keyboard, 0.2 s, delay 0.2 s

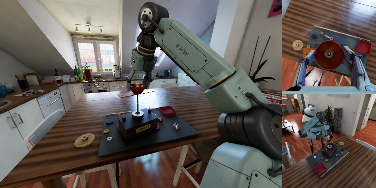R -16 105 423, -22 90 38, 86 0 51, 77. Base. Head 13 19. Camera 352, 0 32 95, 100 0 0

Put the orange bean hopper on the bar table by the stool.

> a38 r11 w2 i1 q2 j1 x10
